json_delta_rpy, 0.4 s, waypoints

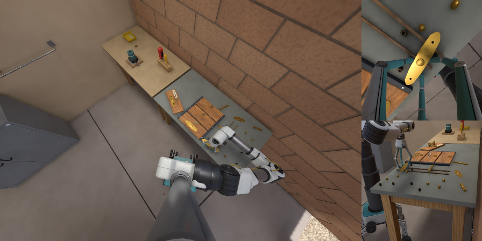R 267 -212 16, -1 1 -100, -89 45 1, 53, tips 0 -33 200, 28 17 200, -28 17 200. Base. Camera 31 2 1124, 35 8 -93, 21 -98 -1

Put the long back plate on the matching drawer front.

{"arm": {"position": {"x": -0.1, "y": -0.2, "z": -0.1}, "grip": 0.13, "thumb": {"thumb_x": 0.0, "thumb_y": 20.0, "thumb_z": -5.6}, "index": {"index_x": -19.7, "index_y": -12.4, "index_z": -5.9}, "middle": {"middle_x": 21.5, "middle_y": -14.5, "middle_z": -6.6}}, "base": {"forward": 0.1, "left": 0.0, "turn_left": 0.0}}
